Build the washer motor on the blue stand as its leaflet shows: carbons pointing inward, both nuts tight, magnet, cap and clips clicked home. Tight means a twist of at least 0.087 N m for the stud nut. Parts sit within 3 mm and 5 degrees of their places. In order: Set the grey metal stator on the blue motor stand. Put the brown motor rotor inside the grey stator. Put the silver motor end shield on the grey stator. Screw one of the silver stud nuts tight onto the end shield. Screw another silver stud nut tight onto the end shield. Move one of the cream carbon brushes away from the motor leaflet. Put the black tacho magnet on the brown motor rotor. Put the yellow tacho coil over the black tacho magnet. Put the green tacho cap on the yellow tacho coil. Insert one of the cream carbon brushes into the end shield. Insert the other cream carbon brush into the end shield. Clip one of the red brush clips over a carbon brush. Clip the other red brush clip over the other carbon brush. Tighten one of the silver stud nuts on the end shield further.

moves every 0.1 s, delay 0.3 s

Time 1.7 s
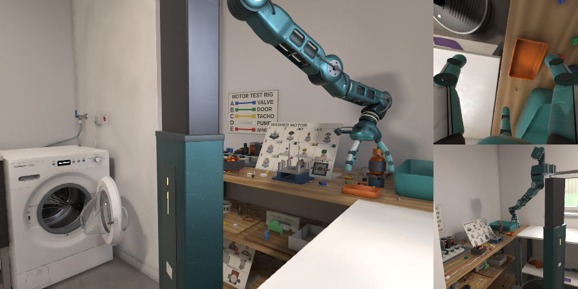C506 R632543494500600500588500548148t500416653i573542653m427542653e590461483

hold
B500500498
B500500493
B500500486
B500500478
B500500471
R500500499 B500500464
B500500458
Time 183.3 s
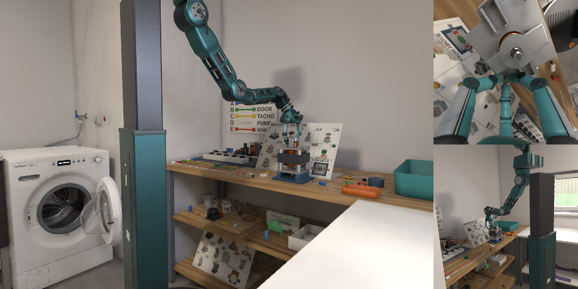C506 R588530584500600500403500523012t500486652i513507653m488507652e518472549

hold
Rm501500500
hold
Rt500500499m500500501
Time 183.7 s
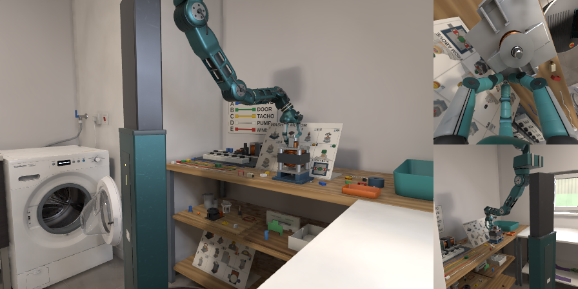C506 R589530584500600500403500523011t500486652i513507653m489507652e518472549

hold
R500500501m499500500
R502500505
R503500509
R499500510
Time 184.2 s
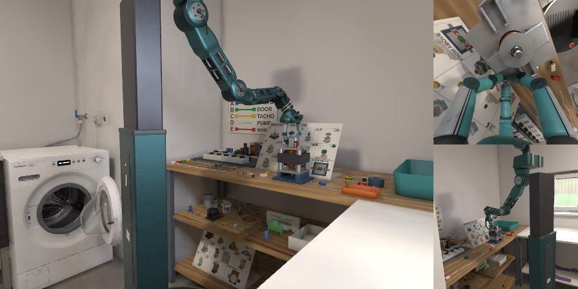C506 R588530584500600500403500523012t500485652i513507653m488507653e518472549

R494500508i498499499
R491500502i497498498
R490500496i498499499
R492500490
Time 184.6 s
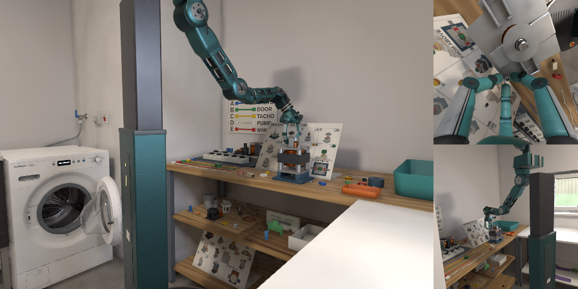C506 R589530587500600500403500523014t500485652i515509654m488507652e519470551

R495501486
R498502482t500504499
R500502481
R503500486t500509497
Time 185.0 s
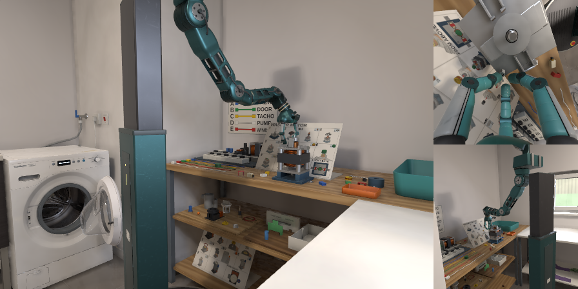C506 R586530587501600501403501523014t500482653i512507652m488507652e516473550

R508499493t500507497
R511500499t500501500i502501501
R514501502
R515500505t500497501
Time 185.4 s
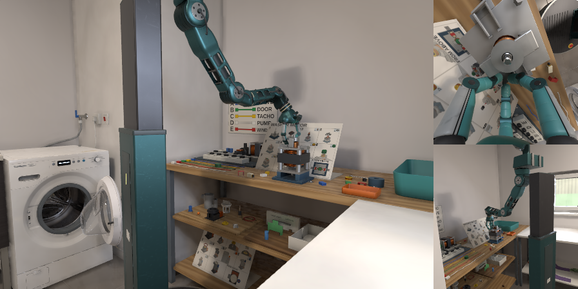C506 R587530581500600500403500523011t500486653i511506652m487507652e516474547

R513500506m506497497
R506499508m507496497
R500499511m503498499
R495499512m500500501
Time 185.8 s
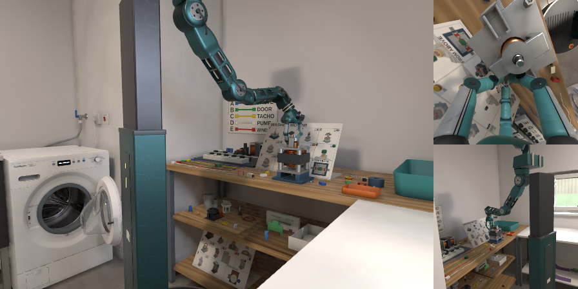C506 R590530583500600500403500523015t500487652i513507653m483510654e519471549

R491500512i498499499
R488500511i495497498
R487500508i492496497
R488500501i492495497
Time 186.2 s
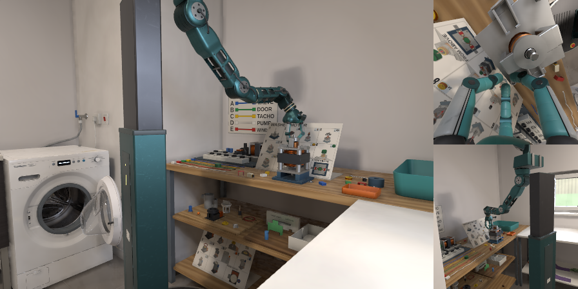C506 R592530585500600499403500524015t500485652i517510654m489507652e521468551

R490500494i496498498
R493500489i501500500
R495501485
R498502482t500503499
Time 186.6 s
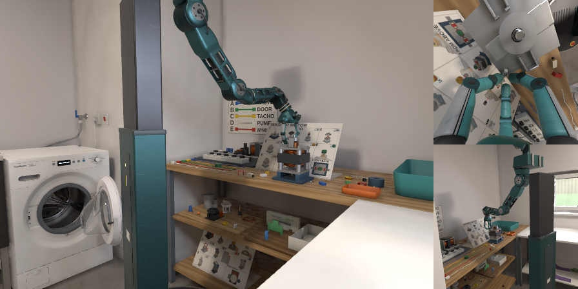C506 R587530588500600500403500523012t500485652i512507652m488507653e517471551

R500502478t500505499
R503501483t500508497
R508500492t500507497
R511501499t500501499
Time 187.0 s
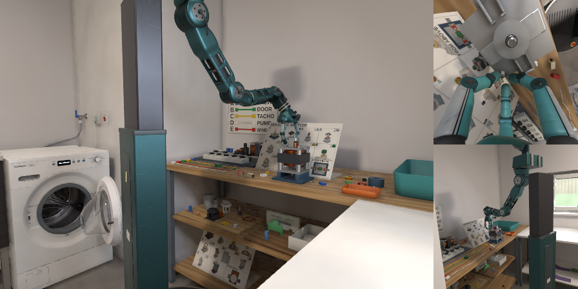C506 R586530585501600500403501523016t500479654i512507652m488507653e515474549

R514501502i502501501
R515500505t500498501m504498498
R514500507m506497497
R507500509m507496496
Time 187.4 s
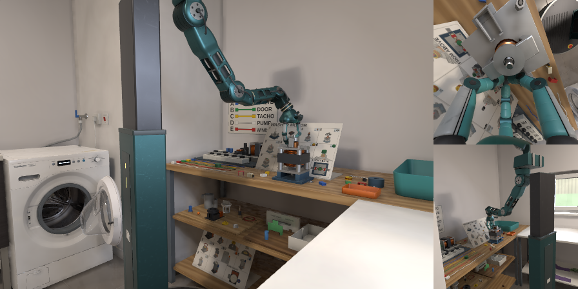C506 R587530581500600500403500523013t500488651i512507652m484509654e517473547

R500499510m504498498
R495499511m500500501
R491499512i498499499m499501501
R488500511
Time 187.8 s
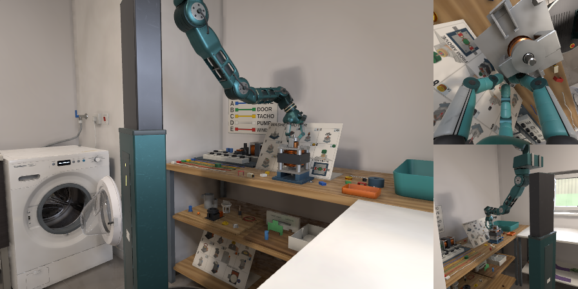C506 R592531584499600500403499523012t500486652i513507652m488507652e521469550

R487500508i493496497
R488500501i492495497
R490500494i496498499
R493500489i500500501
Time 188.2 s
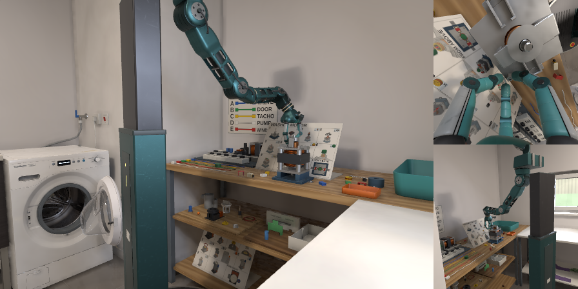C506 R589530587500600500403500523016t500486652i518510654m488507652e520469552

R495501485i502501501
R498502481
R502503477
R506503475t500498501
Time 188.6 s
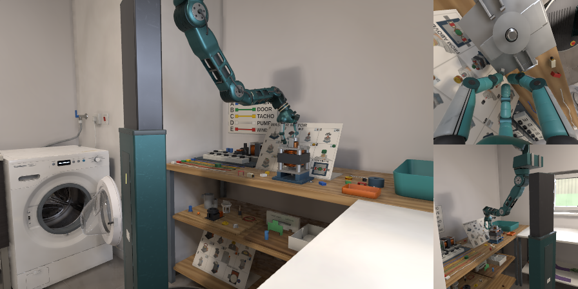C506 R586530588501600501403500523011t500485653i511506652m488507652e516473550

R509503474t500496502
R509504477t500495502
R511501495
R512501505t500499500
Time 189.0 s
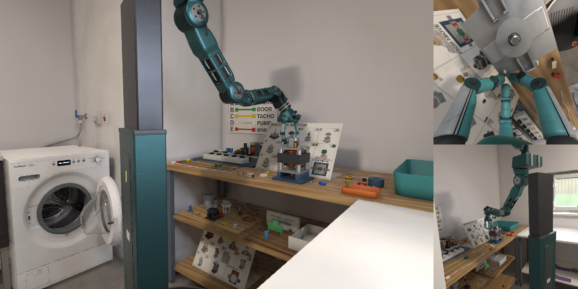C506 R587529587501600502402501521010t500489651i513507653m488507652e516473548

R512501511t500501500m511494496
R508501512m512493495
R502500510
R495498510m501500500
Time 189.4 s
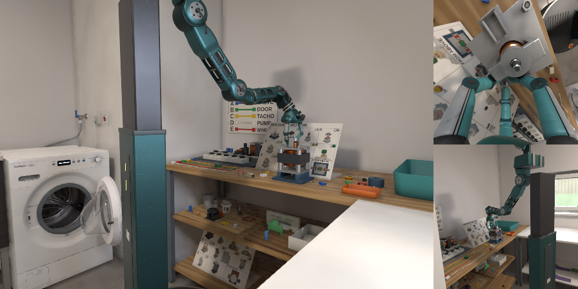C506 R590530581500600501403500523019t500484653i513507653m480512655e519471548

R490499511i497498499m498501501
R487500511i496497498m497502502
R488500509i493496497m498501501
R489500502i493496497
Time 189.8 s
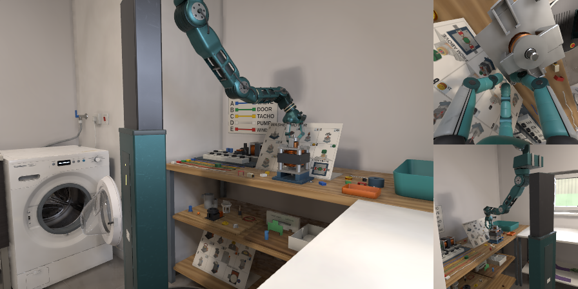C506 R592530585500600499403500524013t500485653i516509654m491505651e521468551

R491501494i498499499
R493501487i501500500
R496500484
R498501481
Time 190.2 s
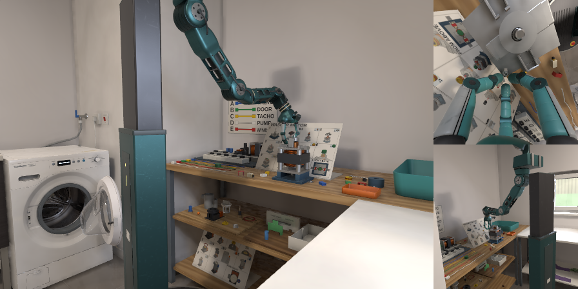C506 R587530588500600500403500523011t500485653i512507652m488507653e518471551

R500503478t500502499
R502505481t500504498
R507502490t500505498
R510500501t500501499i502501501
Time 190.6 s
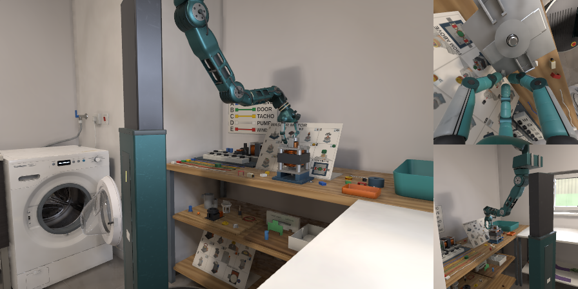C506 R587529586502600501403501522014t500482654i512507652m488507653e515474549

R510500507
R507500509i502501501
R502500507t500499501m504497498
R498500504m504498498
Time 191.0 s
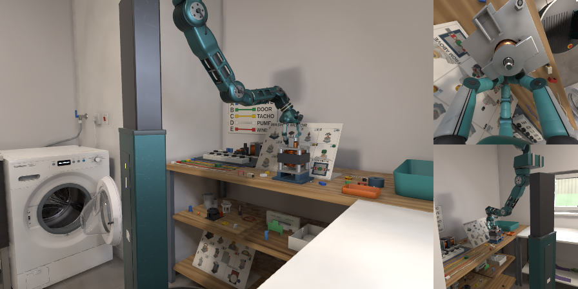C506 R587530581499600500403499523013t500487652i511507652m485509654e517473547

hold
Rm501500499
hold
Rm499500500
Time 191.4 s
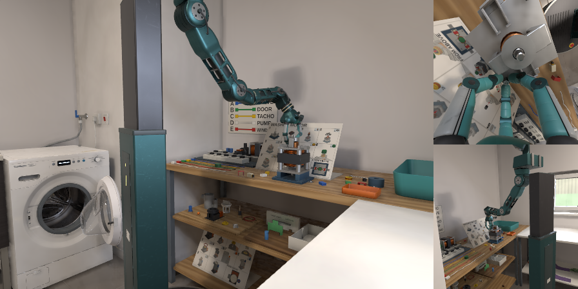C506 R589531584500600500403500523013t500485652i513507652m487507653e518471549

hold
hold
R500500499
R500500500
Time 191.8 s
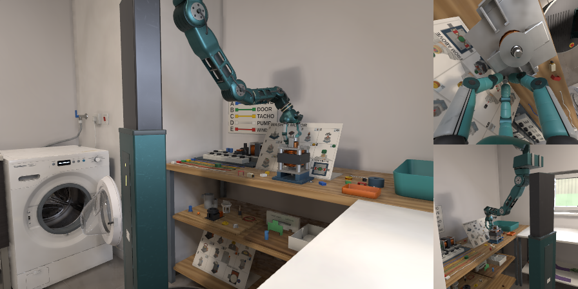C506 R588530584500600500403500523013t500485653i513508652m488507652e518471550

hold
hold
hold
hold
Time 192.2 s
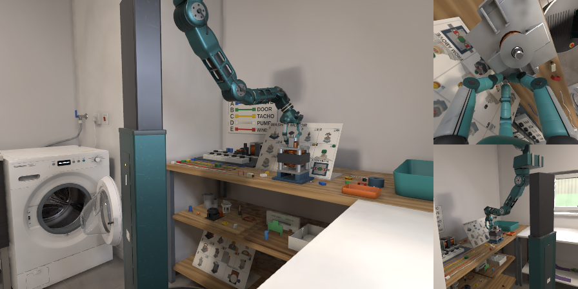C506 R589530584500600500403500523013t500485653i513508652m488507652e518471549

hold
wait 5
R501500504
R501500508
R498500510
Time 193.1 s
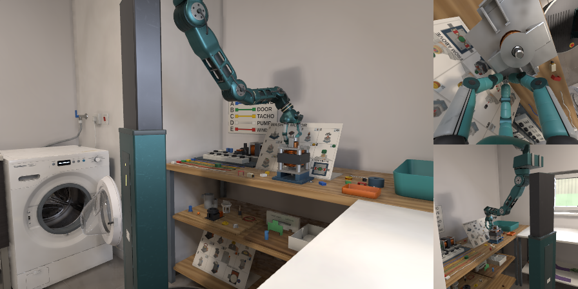C506 R589530584500600500403500523013t500485653i513508652m488507652e518471550

R494500508i498499500
R491500502i497498499
R490500495i498499500
R492501490
